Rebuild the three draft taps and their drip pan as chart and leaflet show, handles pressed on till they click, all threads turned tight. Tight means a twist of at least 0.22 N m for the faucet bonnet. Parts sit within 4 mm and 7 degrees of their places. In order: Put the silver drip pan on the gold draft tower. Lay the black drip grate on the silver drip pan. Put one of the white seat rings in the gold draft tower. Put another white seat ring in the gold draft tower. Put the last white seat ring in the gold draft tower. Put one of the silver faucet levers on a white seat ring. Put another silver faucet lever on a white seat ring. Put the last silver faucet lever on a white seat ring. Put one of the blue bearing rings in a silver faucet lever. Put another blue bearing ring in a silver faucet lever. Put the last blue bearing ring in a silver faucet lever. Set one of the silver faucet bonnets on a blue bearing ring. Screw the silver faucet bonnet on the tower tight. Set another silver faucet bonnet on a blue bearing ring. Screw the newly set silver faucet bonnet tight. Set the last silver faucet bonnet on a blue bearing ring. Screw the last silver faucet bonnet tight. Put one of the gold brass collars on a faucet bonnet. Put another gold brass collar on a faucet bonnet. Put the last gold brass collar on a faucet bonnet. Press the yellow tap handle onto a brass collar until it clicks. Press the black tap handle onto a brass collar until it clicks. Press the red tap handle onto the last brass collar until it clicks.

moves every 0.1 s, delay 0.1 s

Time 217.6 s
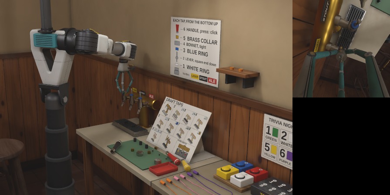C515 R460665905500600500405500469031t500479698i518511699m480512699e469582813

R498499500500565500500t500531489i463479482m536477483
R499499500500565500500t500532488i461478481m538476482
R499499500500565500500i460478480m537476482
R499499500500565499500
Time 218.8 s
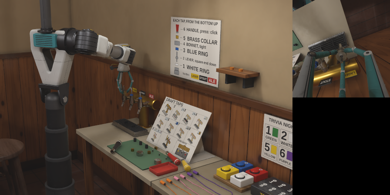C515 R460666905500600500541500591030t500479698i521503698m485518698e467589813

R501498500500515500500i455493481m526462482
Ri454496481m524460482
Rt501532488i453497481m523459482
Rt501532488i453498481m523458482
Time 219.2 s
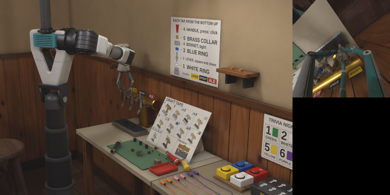C515 R460666905499600499558501582030t500479698i521502698m486518698e466590813

R501498499500502499500t501532488i453498481m524457481
R501498499500509499500t501532488i453498481m524456481
R501499498500515499500
R501499498500514500500t501532488i453499481m525455480
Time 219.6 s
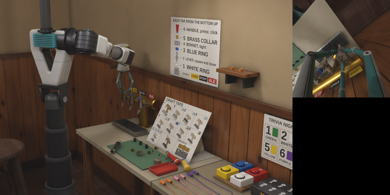C515 R459666905500600499562501579030t500479698i519504698m483516698e466590813

Rt501532488i453500481m525454479
Rt501532488i453501481m525453479
Rt501532488i453502481
Rt501532488
Rt501532488i452503481
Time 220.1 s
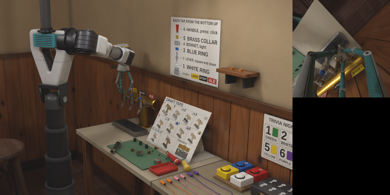C515 R459666905500600500568501573030t500479698i519504698m483517698e466590813

R502499498500506500500t502532488i451504480
R502499498500513500500t502532488e500497501
R502499498500515499500t502531488
R502498498500512499500t502531488
Rt502531488
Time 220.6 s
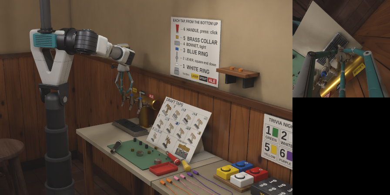C515 R459666905500600500575500566030t500479698i519504698m484517698e466590813

Rt502531488
Rt502531488
Rt502531488
R502499498500503500500t502531488
R502499498500509500500t502531488i450504480
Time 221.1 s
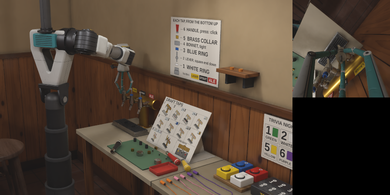C515 R459666905500600500578500563030t500479698i519504698m484517698e466590813

R502499498500516500500t502531488
R502498498500515500500t502531488
Rt502531488
Rt502531488
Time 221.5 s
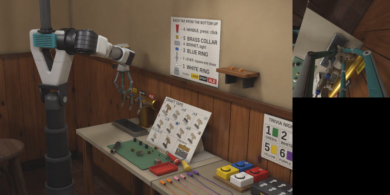C515 R459666905499600500585501553030t500479698i519502698m485519698e466590812

Rt502531488
Rt502531489
Rt502531489
Rt501516495i476496492m518478491
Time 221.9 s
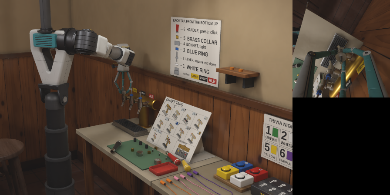C515 R459666906499600500586501552029t500480698i518502698m485519698e466590812

Rt500499500i502501500m502500500
Rt500499500i503501500m501500500
R502499496t500498500i503503500m499500500
Rt500499500i501503500m498500500
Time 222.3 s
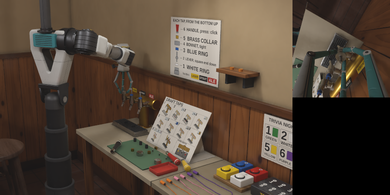C515 R460665905499600500586501551034t500477699i522501698m485521699e466590812

Rt500499500i501503500m497501500
Rt500493500i505510500m492500500
Rt500492501i506511501m492497501
Ri504511501m493496501
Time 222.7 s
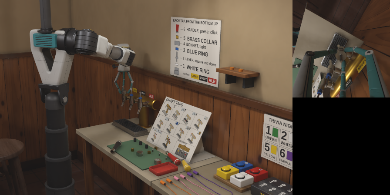C515 R460666905499600500586500550044t500472699i526508698m479521699e466591812

Rt500499501i501505501m496497501
R498488500t500501500i499502500m498498500
R498470500i499500500
R499453496500499500500m499499500
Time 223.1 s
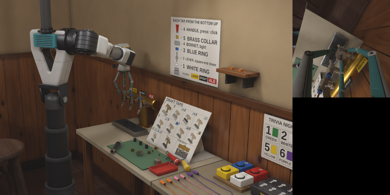C515 R460664905500600500586500550050t500469700i528516699m474517700e466590812

R500446489500496500500
R504451474500492500500t500499500m499500500
R507463457500486500500e545497470
R510480443499481500500
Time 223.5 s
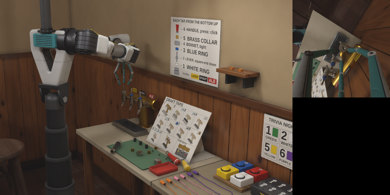C515 R461647900500600500583500555050t500468700i528516699m473516700e473586810

R512498435499479500500m499500500
R511514433499478500500
R511523435499478500500
R510528436499479500500
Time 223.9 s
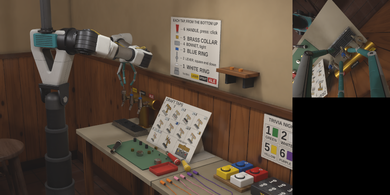C515 R466647879500600501567499574051t500468700i528516699m472516700e490590794

R510530437498479501500
R510531438499479501500e529510444
R510531438499479500500
R510531438499479500500
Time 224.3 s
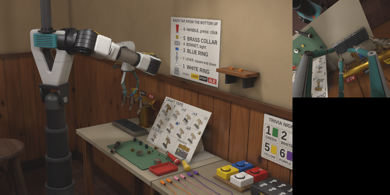C515 R470658857500600501546499589051t500468700i528516699m472516700e502596775

R509531438499479500500
R510530438499479500500
R510530438499480500500
R510530438499480500500
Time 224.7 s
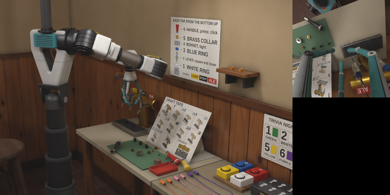C515 R473669836500600500523500597051t500468700i528516699m472516700e509597754

R510530438500480501500
R510531438500479501500
R510531438500479500500
R510530438500479500500
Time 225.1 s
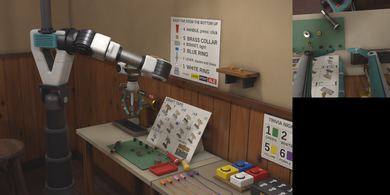C515 R477680815500600500499500600051t500468700i528516699m472516700e513595734

R510530438499479500500
R511530439499479500500
R510530439500479500500
R510530438500480500500
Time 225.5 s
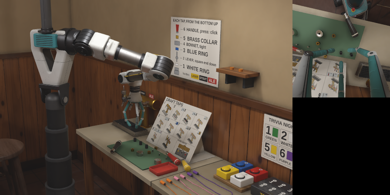C515 R481691794500600500474500596051t500468700i528516699m472516700e514589716

R510530438500480500500
R510530438500479500500
R511530438500479500500
R509524449500483500500
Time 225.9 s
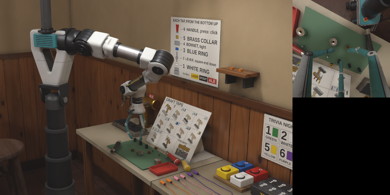C515 R485701772500600500451500587051t500468700i528516699m472516700e512580702

R505514468
hold
R499501497500499500500
hold
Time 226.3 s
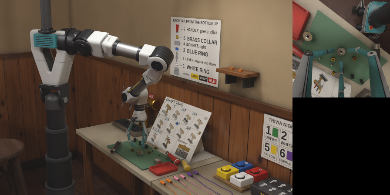C515 R487707762500600500441500581051t500468700i528516699m472516700e511575697

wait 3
R499499501
hold
R499499501
hold
hold
R499516501
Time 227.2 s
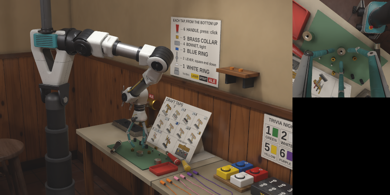C515 R487707762500600500441500581051t500468700i528516699m472516700e511576697

R499531501
R499536501
R499528500
R499515500
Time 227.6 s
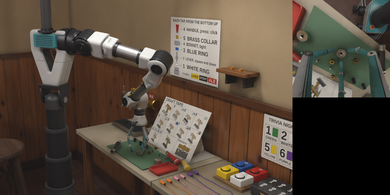C515 R488715763499600499441500581051t500468700i528516699m472516700e511581699

R499506499
hold
Rt500503500i498499500m503499500
Rt500505500i496498500m504498500
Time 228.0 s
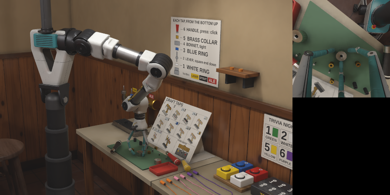C515 R488719762499600500441500581051t500468700i528516699m472516700e511584700

Rt500505500i496498500m504498500
Rt500505500i496498500m504497500
Rt500505500i496498500m504497500
Rt500505500i496498500m504498500
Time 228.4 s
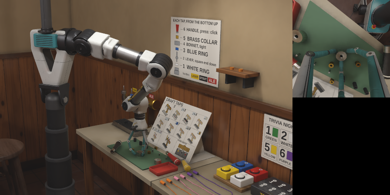C515 R488719763500600500441500581041t500474700i523514699m476514699e511584700

Rt500505500i496498500m504498500
Rt500501500i496498500m501500500
Rt500503499i497498499m504498499
Rt500507497i492495497m509495497
Rt500508497i492495497m510494497
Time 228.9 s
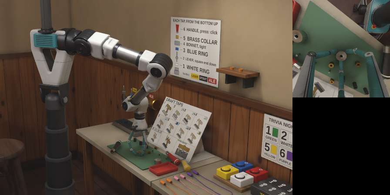C515 R488719762500600500441500581034t500477700i520512700m479512700e511584700

Rt500506499i493496498m508495498
hold
hold
R498480505500498500500t500506498
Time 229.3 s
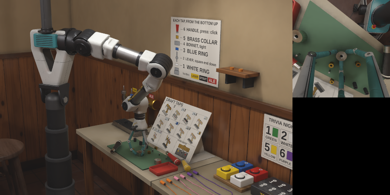C515 R488719763500600500441500581033t500478700i520512699m480512699e511584700

R497463513500495500500
R496452527500489499500
R494453539500484500500e505492510
R493455549500481500500t500507498i492495497m509494497e506500519
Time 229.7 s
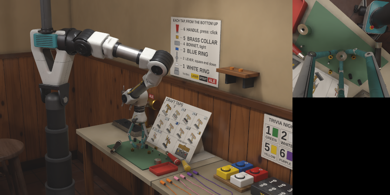C515 R487708768500600500435500576033t500478699i520512699m479512700e512580700

R492456553500480500500i491494497m510494496
R492456553500479500500t500508498i490494497m511493496
R492456553500479500500
R493457552500479500500m510494497
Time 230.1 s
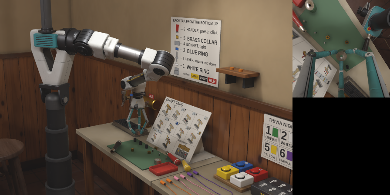C515 R485693786500600500419500558032t500478699i520512699m480512699e514582707

R492457553500479500500
R492457553500479500500
R492456552500480500500
R493456552500480499500
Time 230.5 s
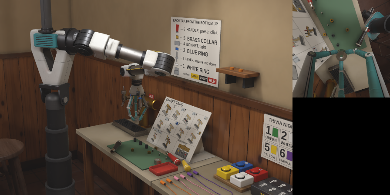C515 R483679805499600500407499536032t500479699i519512699m480512699e515585720

R493456553500480499500
R492457553500479500500e500496549
R492457553500479500500
R492456552500479500500
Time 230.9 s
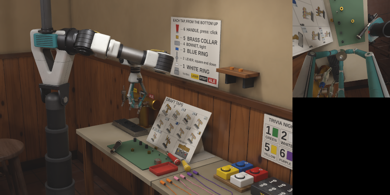C515 R481664823500600500401500512032t500479699i519512699m480512699e516586736

R492457552500479500500
R492458554500479500500
R492462556500479499500
R492470559501478499500
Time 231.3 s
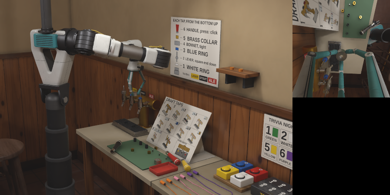C515 R479650842499600499401499487032t500479699i519512699m480512699e514583755

R491480562501478499500
R491491564501478500500
R490501565500478500500
R491509565501479500500
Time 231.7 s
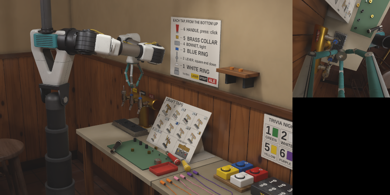C515 R477644863499600499408499461032t500479699i519512699m480512699e507581775

R491512562501477499500e465496550
R494509543502467499500
R496504522502455499500
R499500505502446500500
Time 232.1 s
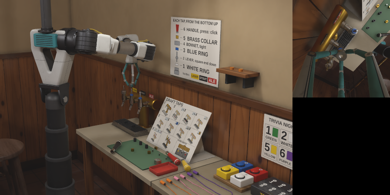C515 R474648882499600499425499434032t500479699i519512699m480512699e495580792

R500498499501442500500
R500498499501441500500
R499499500501444500500
R498499499501461500500
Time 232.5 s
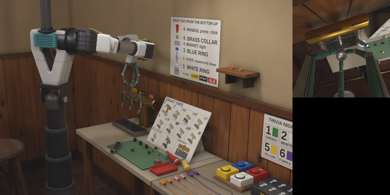C515 R475648883500600500484500401032t500479699i519512699m480512699e495578793

R498499499500479500500
hold
hold
hold
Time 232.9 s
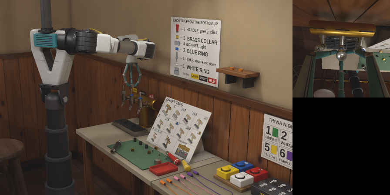C515 R475648883500600500510500401032t500479699i519512699m480512699e495578793

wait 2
R498498499
R498498498
hold
Ri490493497
hold
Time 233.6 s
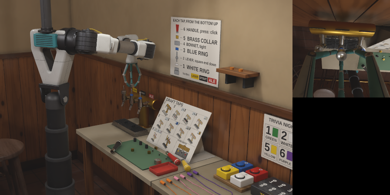C515 R474648883500600500510500400032t500479699i519512699m480512699e495578793

hold
R497511500
R496524500e497509501
R496534500
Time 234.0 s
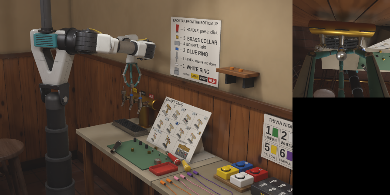C515 R474649883500600500510500400032t500478699i520511699m480512699e495578793

R498535500
R498529499
R498522499
hold
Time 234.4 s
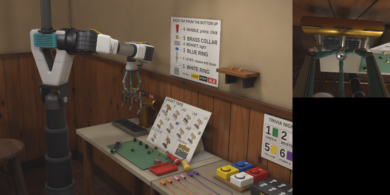C515 R474661883499600499510499401032t500478699i520511699m480512699e494583793

R499505499
hold
R498500499
hold
hold
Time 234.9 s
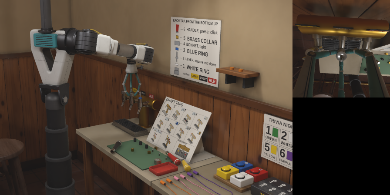C515 R474664883500600500510500400032t500479699i520511699m480512699e493584793

R498500499500522500500t500511497i484491494m515491495
R498500499500545500500t500513497i482490494m517490495
R498500499500561500500m517489494
R498500500500566500500i482491494e498507499
